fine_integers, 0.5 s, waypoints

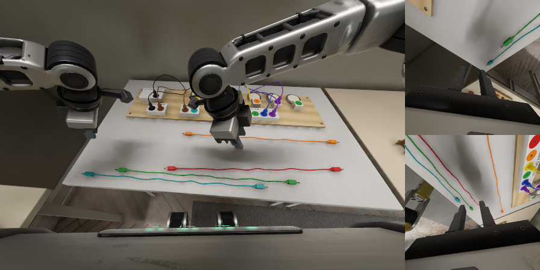R 314 -106 155, -2 -45 -89, 95 -30 13, 32. L 355 315 155, 4 46 -88, -96 -23 -16, 32. Base. Head -1 55. Camera 112 -1 464, 57 -1 -82, -1 -100 0
31446,-10628,15537,22342,15917,-4015,3171,35450,31526,15481,-21586,16381,3604,3171,0,0,0,-145,9608

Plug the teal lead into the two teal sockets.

22173,-18112,6184,18876,16610,-7777,3171,27540,37513,6199,-17763,17499,7337,3171,-1,-4,2,-144,9603
